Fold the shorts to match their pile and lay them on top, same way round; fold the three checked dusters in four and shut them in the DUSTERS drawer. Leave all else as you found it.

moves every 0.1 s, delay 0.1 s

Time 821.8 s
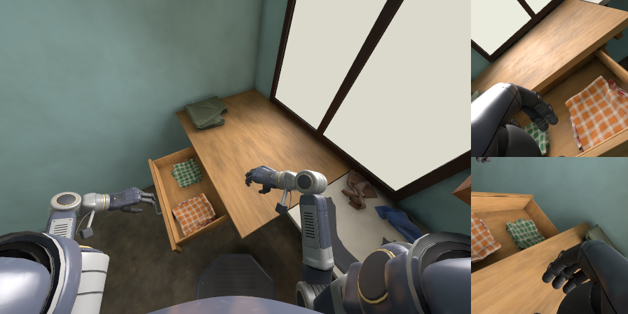C552 R524648319484598514421479557038t515520624i521573626m504574625r487574622l472575609e556639234 L408667305520597511416523450038t515480624i524427625m506427625r490460566l479461559e407622221 E500552

R523492503501515503500 L486499487501500498500e504504500
R519494502501512503500 L489499490501500499500e507506503
R514496501501509502500 L494500493501501499500e505504502
R507498500 L497500495
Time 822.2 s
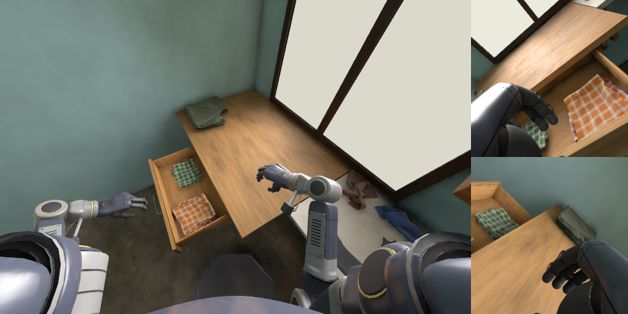C552 R533645321483597519435474572038t515520624i521573626m504574625r487574622l472575609e551638229 L403667300522597513417526451038t515480624i524427625m506427625r490460566l479461559e409623220 E500552

R503499499 L500499498
hold
R501499499
L501500499
R501504499e498504499 L501503499e501504500
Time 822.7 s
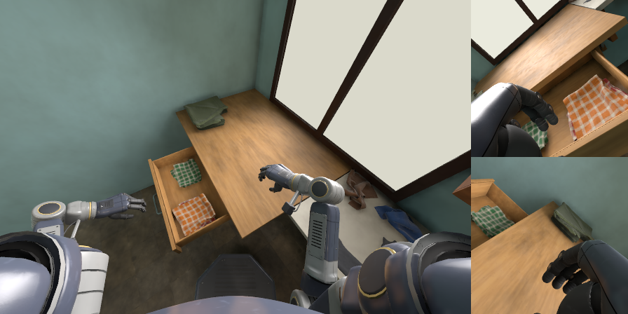C552 R534644321483597519437474573038t515520624i521573626m504574625r487574622l472575609e550638228 L402667299523596513417526451038t515480624i524427625m506427625r490460566l479461559e409623221 E500552

R501511499e498510499 L501510499e501511500
R500517499e499517498 L501517499e500517500
R500522499e498519497 L501522499e501520500
R501523499500501500500e498519497 L501522499e501521501
